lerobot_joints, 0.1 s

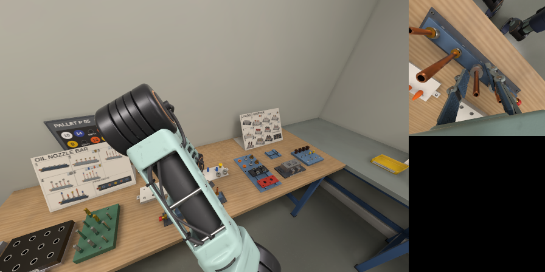R joints -38 36 -45 130 49 33 78, 393 -6 76, 0 0 -100, -84 54 0, 42. Torso joints 404. Base. Camera 2 102 739, 77 -31 -55, -37 -93 0
{"j1.pos": -38.4, "j2.pos": 35.8, "j3.pos": -45.0, "j4.pos": 129.8, "j5.pos": 48.8, "j6.pos": 33.2, "j7.pos": 77.9, "grip.pos": 30, "t1.pos": 403.6, "forward.pos": 0.0, "left.pos": 0.0, "turn_left.pos": 0.0}

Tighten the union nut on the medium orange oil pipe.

{"j1.pos": -33.4, "j2.pos": 32.9, "j3.pos": -39.0, "j4.pos": 129.9, "j5.pos": 42.3, "j6.pos": 30.3, "j7.pos": 53.4, "grip.pos": 30, "t1.pos": 403.4, "forward.pos": -0.1, "left.pos": -0.2, "turn_left.pos": 0.0}
